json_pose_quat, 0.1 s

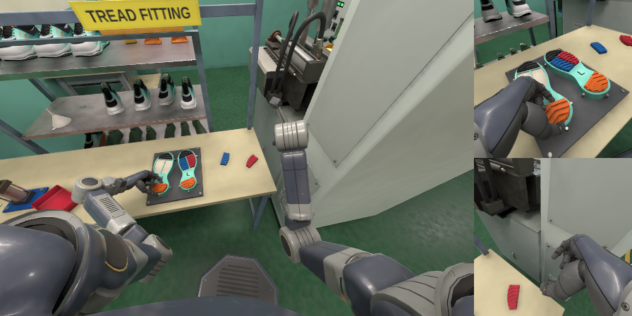R 544 -112 1075, 41 28 -86, 55 -83 -1, 32, tips 15 14 124, 15 80 126, 6 43 74, -10 40 66, -22 39 59. L 395 400 869, 0 -50 -87, -100 -1 0, 26, tips 15 -18 125, 15 -75 126, 7 -43 72, -10 -41 65, -21 -39 58. Base. Camera 108 10 1505, 61 7 -79, 12 -99 0
{"right": {"position": [0.544, -0.112, 1.075], "rotation": [0.078, -0.925, -0.279, -0.248], "gripper": 0.032, "thumb": [0.015, 0.014, 0.124], "index": [0.015, 0.080, 0.126], "middle": [0.006, 0.043, 0.074], "ring": [-0.010, 0.040, 0.066], "little": [-0.022, 0.039, 0.059]}, "left": {"position": [0.395, 0.400, 0.869], "rotation": [0.182, 0.688, -0.679, 0.182], "gripper": 0.026, "thumb": [0.015, -0.018, 0.125], "index": [0.015, -0.075, 0.126], "middle": [0.007, -0.043, 0.072], "ring": [-0.010, -0.041, 0.065], "little": [-0.021, -0.039, 0.058]}, "base": [0.000, 0.000, 0.000]}

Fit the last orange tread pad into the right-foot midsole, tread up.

{"right": {"position": [0.545, -0.112, 1.075], "gripper": 0.033, "little": [-0.021, 0.039, 0.059]}, "left": {"position": [0.395, 0.400, 0.868], "rotation": [0.182, 0.688, -0.678, 0.182], "gripper": 0.024, "thumb": [0.015, -0.020, 0.125], "index": [0.016, -0.074, 0.125], "ring": [-0.010, -0.040, 0.065]}}
